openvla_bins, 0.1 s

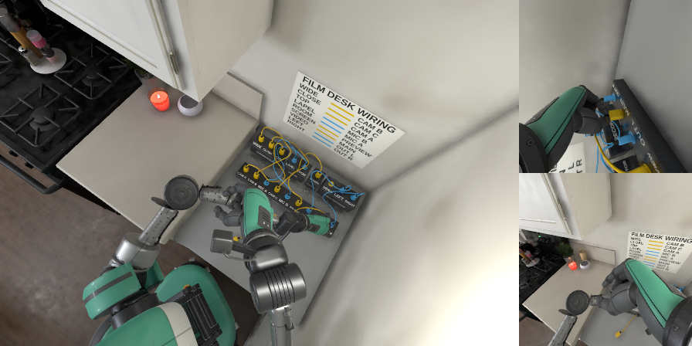R -73 58 531, -67 -1 74, 41 -84 36, 10, tips 15 29 124, 15 65 126, 6 43 74, -10 40 66, -22 39 59. L 233 165 991, 37 -33 87, -83 -54 15, 0, tips 12 -46 123, 15 -62 126, 7 -45 63, -10 -42 56, -22 -42 51. Base. Camera 1028, 8 -35 -93

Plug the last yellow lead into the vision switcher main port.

128 128 128 128 128 128 26 128 128 128 128 128 128 128 128 128 128 128 128 128 128 128 128 128 128 128 128 128 0 128 128 128 128 128 128 128 128 128 128 128 128 128 128 128 128 128 128
